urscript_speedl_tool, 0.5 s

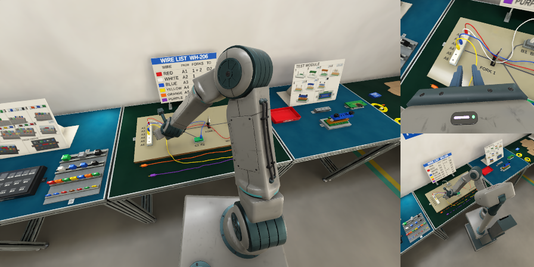R -209 604 492, -46 74 49, 77 5 64, 22. Base. Camera 1605, 0 78 62, 100 0 0

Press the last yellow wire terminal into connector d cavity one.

speedl(in_tool([-0.084, 0.092, -0.076, 0.48, -0.02, -0.47]), a=5)
rq_move(205)
set_base([0.000, 0.000, 0.000])
